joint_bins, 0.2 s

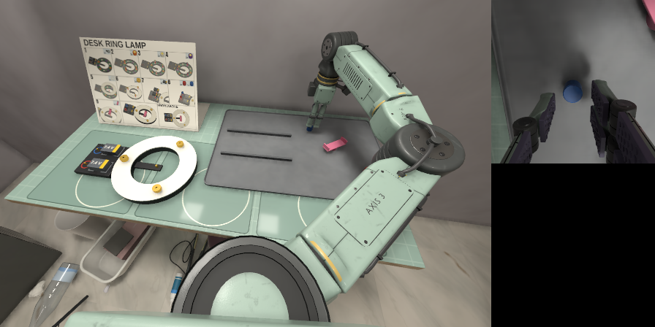R joints 56 98 -85 70 96 -97 -69, 807 -224 58, 0 0 -100, -99 11 0, 34. Torso joints 585. Base. Head 3 52. Camera 231 4 508, 62 3 -79, 5 -100 0

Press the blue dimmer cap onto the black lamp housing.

129 122 126 131 123 132 129 73 128 128 128 128 128 128
